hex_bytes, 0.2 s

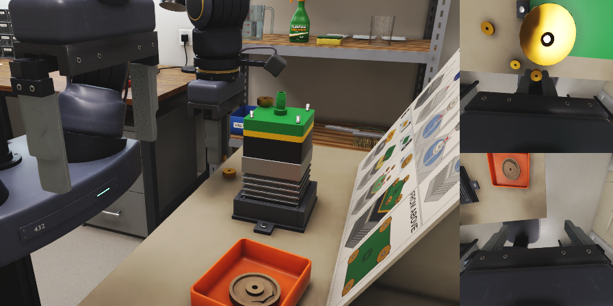R -105 124 324, 0 100 0, -37 0 -93, 110. L -18 237 598, 0 100 0, -37 -1 -93, 21. Camera 301, 0 37 93, 100 0 0

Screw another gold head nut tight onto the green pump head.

80080080080080080000B85F82857D7FB80473DFF1
